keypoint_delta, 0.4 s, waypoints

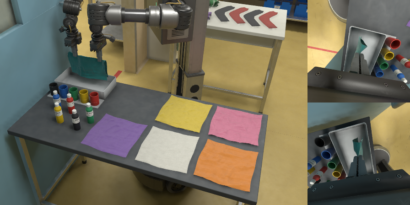R -450 947 1705, -1 100 0, 35 0 94, 2. L -298 947 1650, 0 100 0, -34 0 -94, 2. Base. Camera 1142, 1 61 80, 100 -1 0

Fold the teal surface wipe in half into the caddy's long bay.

R503522509502500504499500495 L503522509502500505499500496 B500500500
